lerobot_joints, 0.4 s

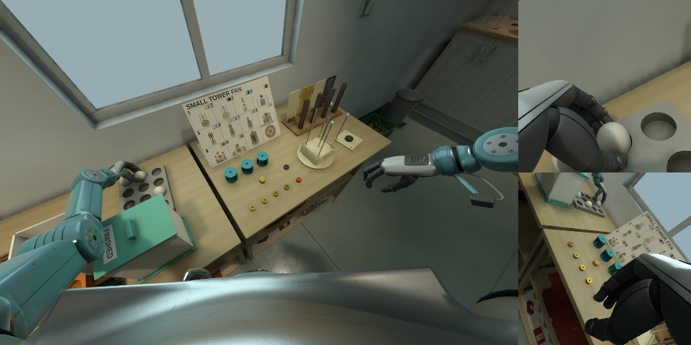R joints 2 104 -26 119 129 -31 -63, 340 -353 253, 3 2 -100, 51 86 3, 25, tips 15 27 125, 21 67 125, 5 67 125. L joints 34 24 21 39 39 -37 -13, 567 503 44, 25 -27 -93, -86 -51 -8, 36, tips 15 -19 124, 21 -71 126, 4 -70 125. Torso joints 409. Base. Head -3 55. Camera 110 -4 675, 57 -3 -82, -5 -100 0
{"right_j1.pos": 1.5, "right_j2.pos": 103.8, "right_j3.pos": -25.9, "right_j4.pos": 119.3, "right_j5.pos": 129.1, "right_j6.pos": -31.2, "right_j7.pos": -62.9, "right_grip.pos": 26, "right_thumb_x.pos": 14.7, "right_thumb_y.pos": 26.6, "right_thumb_z.pos": 124.7, "right_index_x.pos": 20.9, "right_index_y.pos": 66.6, "right_index_z.pos": 125.3, "right_middle_x.pos": 4.5, "right_middle_y.pos": 67.3, "right_middle_z.pos": 124.9, "left_j1.pos": 33.9, "left_j2.pos": 23.7, "left_j3.pos": 20.6, "left_j4.pos": 38.6, "left_j5.pos": 39.1, "left_j6.pos": -36.7, "left_j7.pos": -13.3, "left_grip.pos": 38, "left_thumb_x.pos": 15.1, "left_thumb_y.pos": -19.1, "left_thumb_z.pos": 124.4, "left_index_x.pos": 21.5, "left_index_y.pos": -71.0, "left_index_z.pos": 125.6, "left_middle_x.pos": 4.2, "left_middle_y.pos": -70.3, "left_middle_z.pos": 125.0, "t1.pos": 408.9, "forward.pos": 0.0, "left.pos": 0.0, "turn_left.pos": 0.0, "pan.pos": -3.1, "tilt.pos": 54.9}

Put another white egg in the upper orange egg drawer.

{"right_j1.pos": 1.5, "right_j2.pos": 103.8, "right_j3.pos": -25.9, "right_j4.pos": 119.3, "right_j5.pos": 129.1, "right_j6.pos": -31.2, "right_j7.pos": -62.9, "right_grip.pos": 27, "right_thumb_x.pos": 14.8, "right_thumb_y.pos": 26.4, "right_thumb_z.pos": 123.9, "right_index_x.pos": 20.8, "right_index_y.pos": 66.7, "right_index_z.pos": 125.2, "right_middle_x.pos": 4.6, "right_middle_y.pos": 67.3, "right_middle_z.pos": 124.9, "left_j1.pos": 31.0, "left_j2.pos": 23.7, "left_j3.pos": 20.6, "left_j4.pos": 48.4, "left_j5.pos": 35.0, "left_j6.pos": -42.5, "left_j7.pos": -6.1, "left_grip.pos": 22, "left_thumb_x.pos": 16.0, "left_thumb_y.pos": -29.1, "left_thumb_z.pos": 123.2, "left_index_x.pos": 21.3, "left_index_y.pos": -64.5, "left_index_z.pos": 124.0, "left_middle_x.pos": 4.2, "left_middle_y.pos": -68.3, "left_middle_z.pos": 125.0, "t1.pos": 408.9, "forward.pos": -0.2, "left.pos": 0.2, "turn_left.pos": 0.0, "pan.pos": -3.1, "tilt.pos": 54.9}
